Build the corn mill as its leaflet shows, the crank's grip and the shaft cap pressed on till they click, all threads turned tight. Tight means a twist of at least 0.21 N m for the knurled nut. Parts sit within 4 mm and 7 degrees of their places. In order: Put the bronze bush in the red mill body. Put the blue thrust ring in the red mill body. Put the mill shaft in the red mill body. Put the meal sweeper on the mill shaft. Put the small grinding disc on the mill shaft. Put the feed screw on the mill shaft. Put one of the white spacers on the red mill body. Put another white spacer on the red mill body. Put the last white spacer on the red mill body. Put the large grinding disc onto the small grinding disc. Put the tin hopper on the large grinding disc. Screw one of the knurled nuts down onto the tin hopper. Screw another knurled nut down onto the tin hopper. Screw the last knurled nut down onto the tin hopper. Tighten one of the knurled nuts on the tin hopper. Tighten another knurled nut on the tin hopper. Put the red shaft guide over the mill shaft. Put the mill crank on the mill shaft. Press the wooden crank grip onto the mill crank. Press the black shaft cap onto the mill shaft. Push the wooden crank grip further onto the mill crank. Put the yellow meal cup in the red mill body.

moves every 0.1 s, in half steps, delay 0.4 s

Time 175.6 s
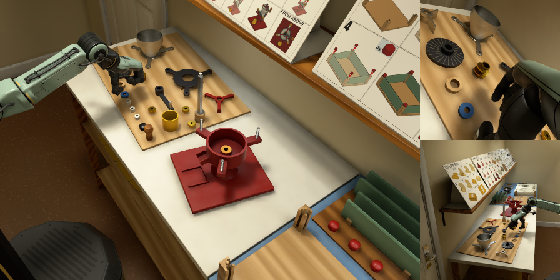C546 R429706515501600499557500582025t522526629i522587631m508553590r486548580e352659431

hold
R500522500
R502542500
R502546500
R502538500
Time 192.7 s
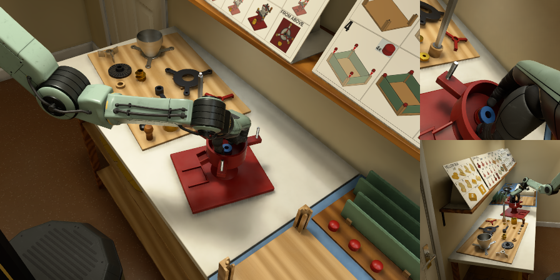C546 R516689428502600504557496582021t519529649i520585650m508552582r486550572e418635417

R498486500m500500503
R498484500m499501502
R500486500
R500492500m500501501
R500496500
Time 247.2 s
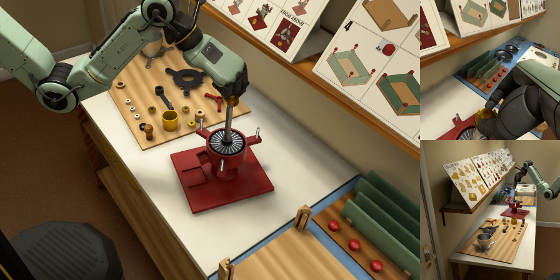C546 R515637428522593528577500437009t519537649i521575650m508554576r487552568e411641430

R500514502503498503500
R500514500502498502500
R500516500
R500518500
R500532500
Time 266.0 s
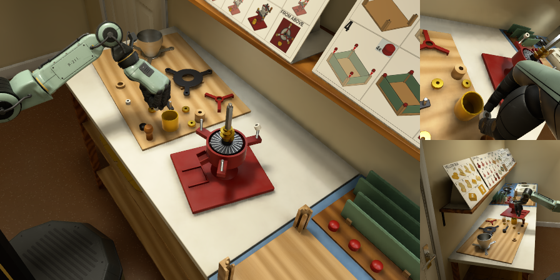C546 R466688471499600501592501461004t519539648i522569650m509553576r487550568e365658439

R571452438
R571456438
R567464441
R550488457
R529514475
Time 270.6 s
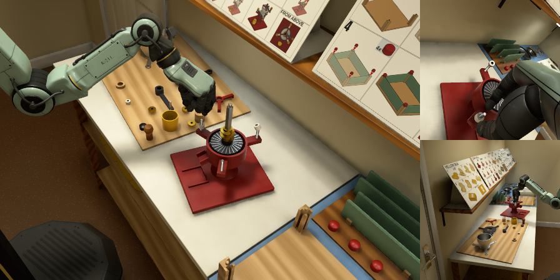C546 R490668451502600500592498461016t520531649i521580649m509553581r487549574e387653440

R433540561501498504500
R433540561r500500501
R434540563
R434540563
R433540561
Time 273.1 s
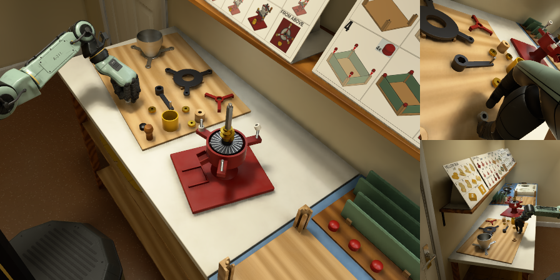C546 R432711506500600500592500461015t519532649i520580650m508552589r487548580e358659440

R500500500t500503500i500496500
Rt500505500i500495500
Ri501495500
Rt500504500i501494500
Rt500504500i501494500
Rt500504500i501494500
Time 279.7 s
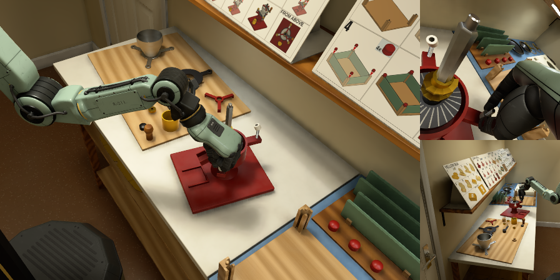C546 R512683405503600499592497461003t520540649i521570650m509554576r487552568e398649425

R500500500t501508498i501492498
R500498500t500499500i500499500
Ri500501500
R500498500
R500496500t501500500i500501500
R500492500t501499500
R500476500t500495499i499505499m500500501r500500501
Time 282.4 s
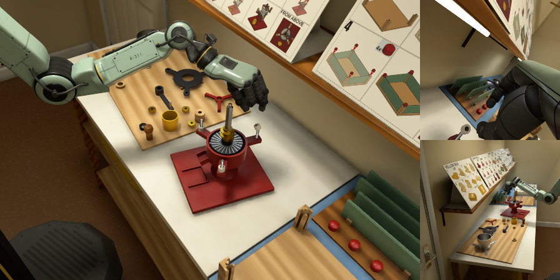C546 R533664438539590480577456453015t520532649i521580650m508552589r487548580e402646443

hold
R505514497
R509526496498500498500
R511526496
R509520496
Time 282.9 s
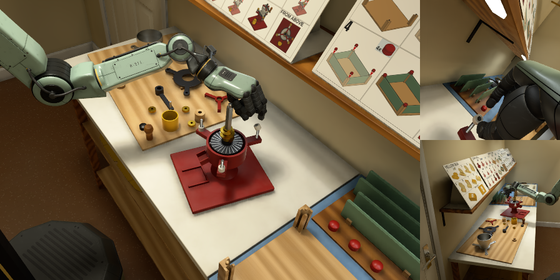C546 R533668439540589481576456453015t520532649i521580650m508552589r487548580e401647443

R509516494
R507514494
R503508497
hold
hold
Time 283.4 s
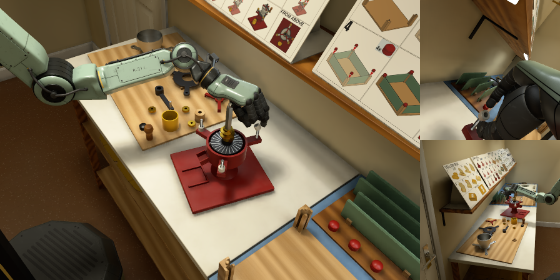C546 R536675437541589480576455454015t520532649i521580650m508552589r487548580e403646442

R502498500t500501500
Rt500505500i500496500
hold
Rt500504500i500496500
Rt500504500i500496500
Ri500496500
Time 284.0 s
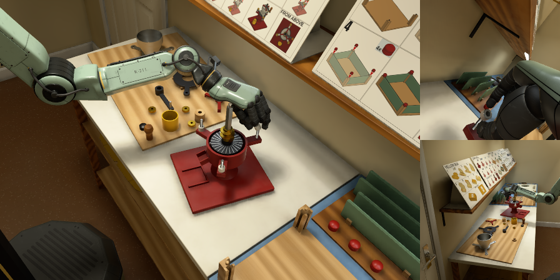C546 R536676437541589480576455454011t520535649i521578650m508552589r487548580e403646442

Rt500504500i501496500
Rt500504500i501495500
Rt499504500i500496500
Rt499504500i500495500
Rt500504500i501495500
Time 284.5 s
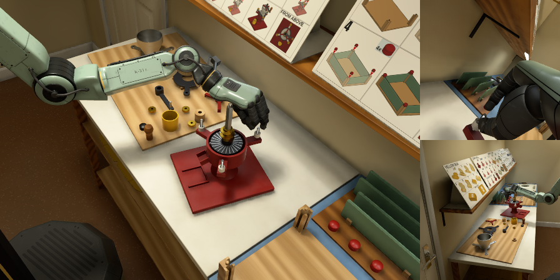C546 R536676437541589480576455454003t520541649i521572650m508552589r487548580e403646442

Rt500504500i500495500
Rt500497500i499504500
Rt500492500i499509499
R500498500t500488500i498514499
Rt500488500i498512500
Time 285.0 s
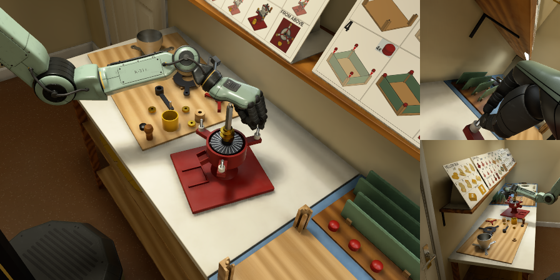C546 R536676437541589480576455454000t519546649i522566651m508552589r487548580e403646442

R498494502t500489500i499510500
R493488514504500499500t500489500i499509500
R482488532508502500500t500489500i499510500
R469500558512502499500t500489500i499511500
R461514578514502499500t500489500i500511500
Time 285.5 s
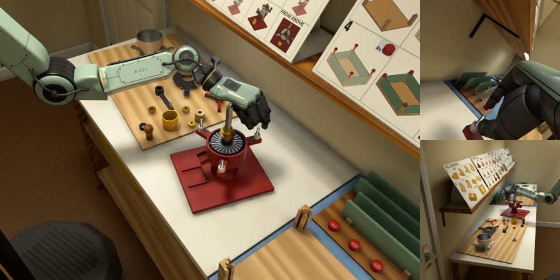C546 R536675437541589480576455454019t519530649i520583650m508552589r487548580e403646442

R457522585516504501500t500489500i500511500
R457522587518504500500t500489500i500510500
R457524585518504500500t500489500i500510500
R456526583518502498500t500489500i500510500
R457524585518502498500t500489500i500511500
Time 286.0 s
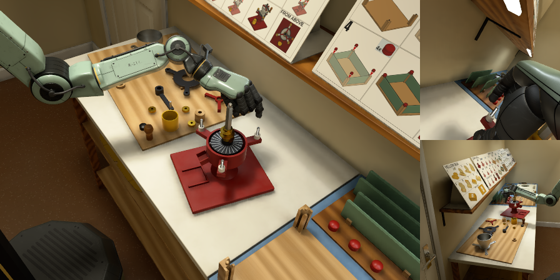C546 R528676454541591490575460447043t519514649i519599650m508552589r487548580e398648446

R455524585518504498500t500489500i500511500
R457524585518504498500t500490499i500510499
R457524585518504498500t501492498i501507498
R457524585518506496500
R456526583518506496500
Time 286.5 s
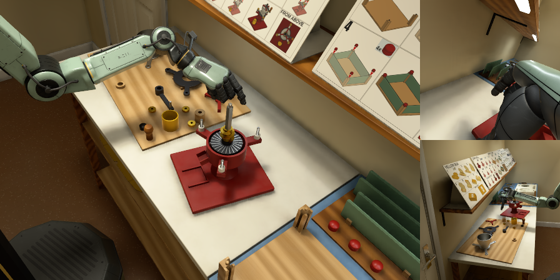C546 R514684481544590505571469437074t519493649i519620650m508552589r487548580e391650452

R457526585518504496500t500499500
R457524585518504496500
R455524585520506496500
R455524585519506494500
R457526585517506494500
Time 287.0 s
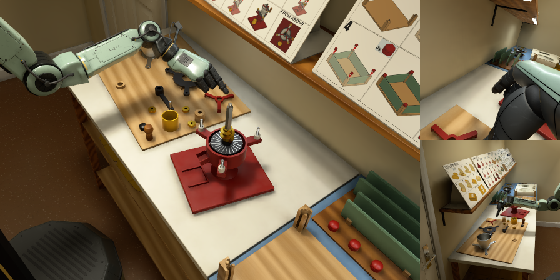C546 R502691505548586518566477429080t520487647i520620650m508552589r487548580e386650459

R457526585517506494500
R456524583517506494500
R459526576515506495500
R469522558511504496500
R479516537508502498500
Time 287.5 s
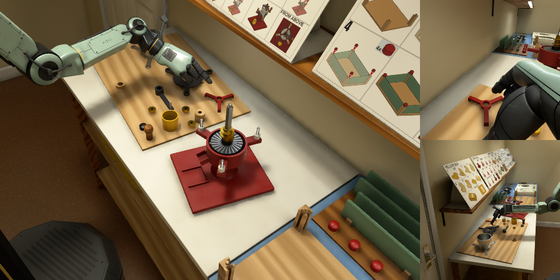C546 R490697530555578529560486421080t520487647i520620650m508552589r487548580e384648468

R491508516
R499502504
hold
hold
hold
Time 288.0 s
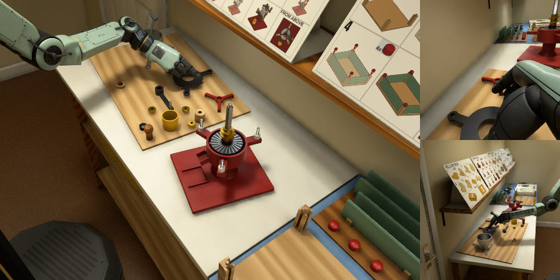C546 R484702542559574533557491419080t520487647i520620650m508552589r487548580e384644477

Ri501505498m500500502
Ri504506498m499503518
Ri507506499m498520543
Ri508506499m500557553
Ri506504499m501560537
Rm502547514
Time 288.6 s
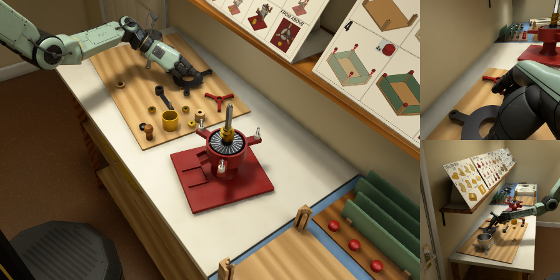C546 R484702542558575533558491419080t520487647i523620650m507553603r487548580e384644477

Rm501523501
hold
hold
hold
hold
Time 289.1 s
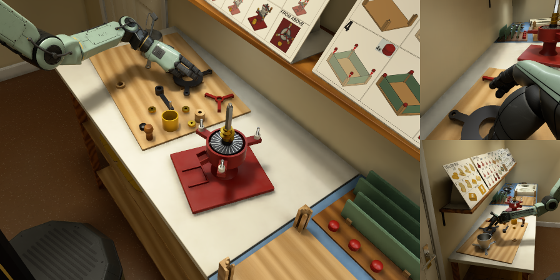C546 R484702542558575533558491419115t520487647i530625649m508623650r487548580e384644477

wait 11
R500502500
R500520500
R500540500
R500546500
R498538500
R498520500
hold
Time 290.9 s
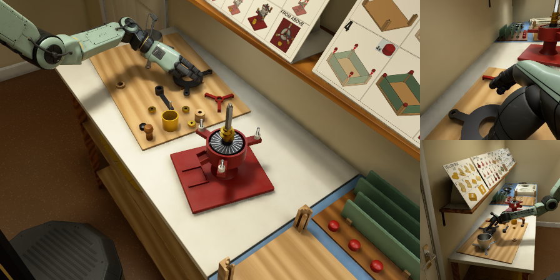C546 R484705542558574533557491419115t520487647i530625649m508625650r487548580e385643478

R500500500
hold
hold
hold
hold
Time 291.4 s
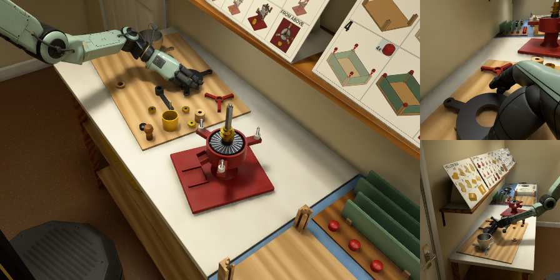C546 R484712542558574533558491419115t520487647i530625649m508625650r487548580e386641481

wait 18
Rt500507501i500496501m500498500
Rt500510501i500492501m500494500
Ri500490500m500491500
Rt500502501i501490500m500497501
Rt500509502i500500501m500496501
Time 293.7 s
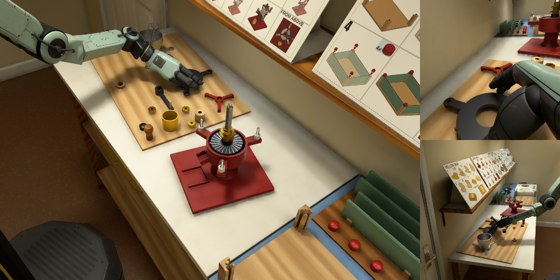C546 R484712542558575533558491419115t520488647i530625649m508625650r487548580e386641481

Rt500524503i500497502m500489501r500500497
Rt501538501i499489502m500483500r500500496
Rt501540500i499486501m500480500
Rt500537500m500477500r500500497
Ri500494500m500475500r500500497
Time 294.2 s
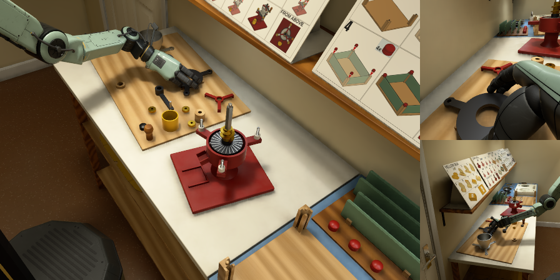C546 R484712542558574533558491419106t520493648i531615651m508622650r487548580e386641481

Rr500500497
Rr500501497
Rm501476500r500501497
R502496498
R503478487t498535499r500501497
R507458476500502500500
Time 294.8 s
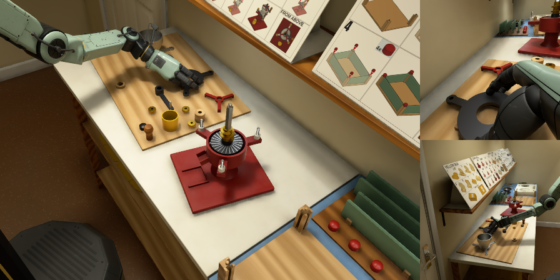C546 R484712542558575533558491419098t521498649i530607652m507623649r487549572e386641481

R511446457t500531499i499495500m501475500r500501498
R514446442500502498500t503524495i499489498m500484498r499502499
R516446433502504498500t501477500i501506498m500506500r500498508
R516454443t500469501i501513499m500512501r500498508
R508478472i501513499m500512501r500499507
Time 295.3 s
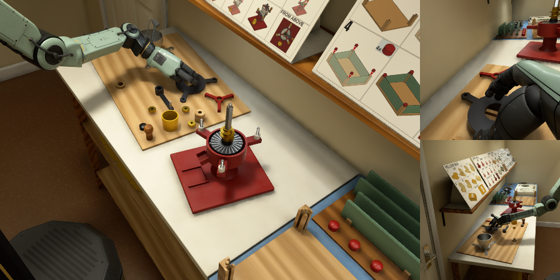C546 R486704536558575532557491418053t519529649i530601652m508601650r487550568e383646474

Rr500499505
Rr500499504
R500500500500500500500
R501504496502496502500
R501510494507492505500
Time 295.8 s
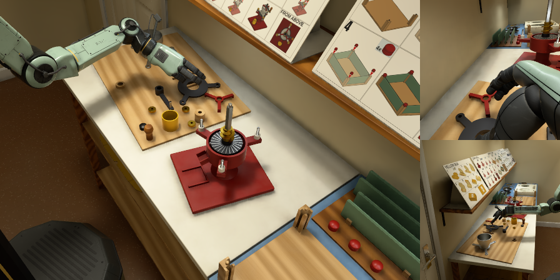C546 R489695525559574532556491417087t520503649i531609650m508609650r486548578e380650465

R500514492511490506500
R500518490512488508500
R500518492512486508500
R500518492512486508500
R502520491510488508500
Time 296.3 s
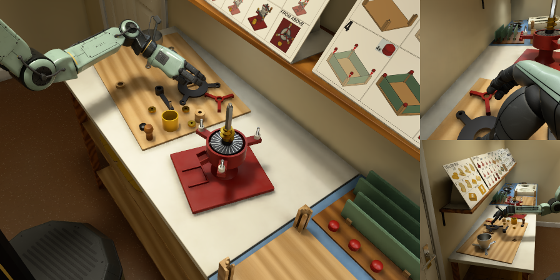C546 R489697524555574538560497420088t520503649i531610650m508610650r486548580e379652461

R502522491510490508500
R501524494508492507500
R499524496505494503500
R498524498
R498524500
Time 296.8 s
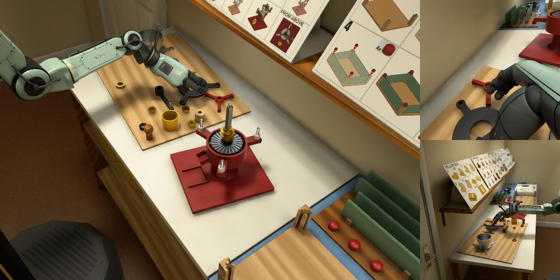C546 R489703523544573552569510428088t520503649i531610650m508610650r486548580e377654455

R498518502
hold
hold
hold
R498500502
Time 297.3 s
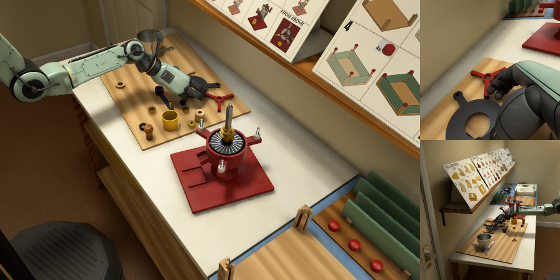C546 R488709523541573555571513430088t520503649i531610650m508610650r486548580e377654454

R497500507
R496500509
R496500511
R496500511
R496498509
R494498511
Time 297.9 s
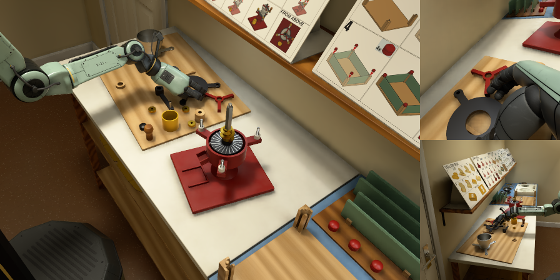C546 R488709524541573555570513430088t520503649i531610650m508610650r486548580e377654454

R495500513m500497500
R495500513500498498500
R495500513m500494500
R493500514m500494500
R495500513498500500500m500493500
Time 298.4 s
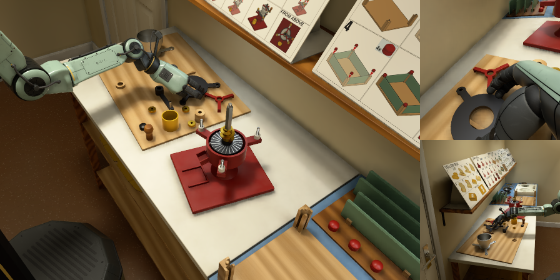C546 R487709527542573554570512430090t520503649i531610650m508614650r486548580e378654456

R494500511
R494500511m500494500
R495502513m500494500
R495502513
R495502513
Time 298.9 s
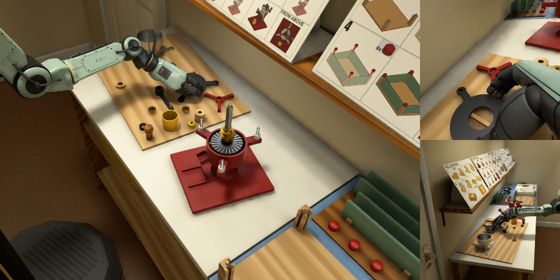C546 R485709530542573554571511430088t520503649i531610650m508610650r486548580e378653457

R494502511500500500500
R494500511m499497500
R495500513500498498500
R495500513
R495500513500500500500
